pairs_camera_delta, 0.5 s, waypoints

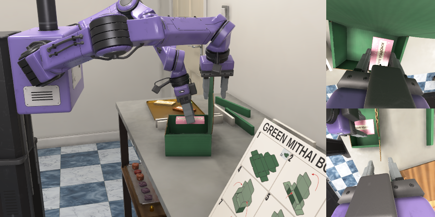R 159 -46 1254, 1 83 56, 100 -4 4, 43. L 96 30 1424, 28 93 25, -7 28 -96, 55. Base. Camera 539, -3 -96 -27

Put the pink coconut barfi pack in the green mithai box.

R: position x=+0 y=+0 z=+0 | L: position x=+1 y=+45 z=+13 rotation rx=+0.0 ry=+0.0 rz=+0.0 grip=-3 | base forward=+0 left=+0 turn_left=+0.0
